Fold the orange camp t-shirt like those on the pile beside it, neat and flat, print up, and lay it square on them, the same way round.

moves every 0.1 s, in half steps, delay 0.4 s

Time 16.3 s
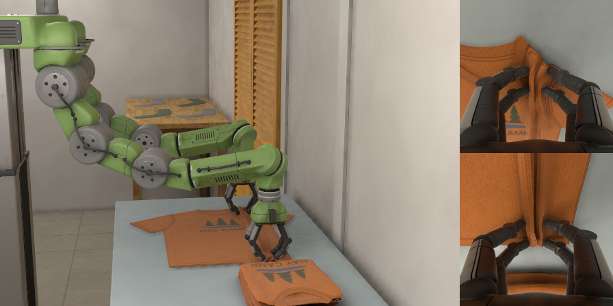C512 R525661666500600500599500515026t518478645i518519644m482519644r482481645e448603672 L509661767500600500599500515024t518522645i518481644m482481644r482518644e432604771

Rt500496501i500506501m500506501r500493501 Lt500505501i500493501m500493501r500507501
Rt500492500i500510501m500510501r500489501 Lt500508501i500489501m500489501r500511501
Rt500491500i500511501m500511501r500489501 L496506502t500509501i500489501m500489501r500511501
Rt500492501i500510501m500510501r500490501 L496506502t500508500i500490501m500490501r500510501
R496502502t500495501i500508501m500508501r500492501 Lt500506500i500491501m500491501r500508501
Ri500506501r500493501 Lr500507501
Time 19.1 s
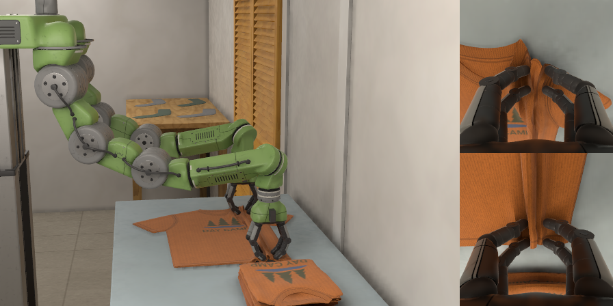C512 R525661666500600500599500515026t518478646i518521646m482521646r482479646e448603672 L509661767501600500599499515027t518522646i518480645m482480646r482521646e432604771

Rt500510497i500486496m500486496r500514496 Lt500489498i500515497m500514497r500485496
Rt500521493i500471490m500471490r500529490 Lt500478493i500530489m500530489r500469488
R497504500t500528488i500462481m500462481r500538481 Lt500471487i500539480m500539480r500460480
Rt500522491i500471485m500471486r500529486 L497500500t500478490i500529485m500529485r500471485
R497498500t500512496i500484493m500482493r500518493 Lt500488496i500515494m500518492r500483493
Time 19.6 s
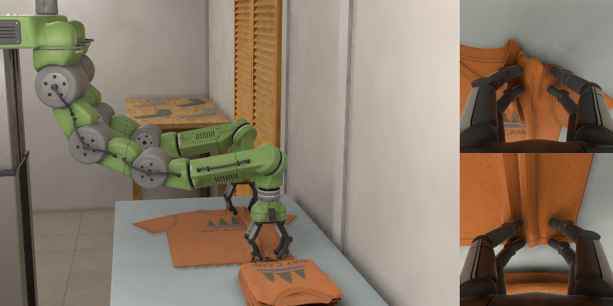C512 R525661666500600500599500515037t518474646i518526646m482526646r482474646e448603672 L509661767500600500599500515038t518527646i518473646m482474646r482526646e432604771

R497500500t500506499i500492498m500490498r500510498 L496500502t500495499i500507499m500510497r500491498
R497502500t500503500i500495500m500494499r500506499 L497504500t500497501i500503501m500506500r500495500
Rt500502501i500498501m500497500r500503500 Lt500499501i500500501m500503500r500497501
R497504500t500500501i500500501m500499500r500501500 Lt500500501i500499502m500501501r500499501
Ri500501501m500500501r500500501 L497506500i500499502m500500501r500500501
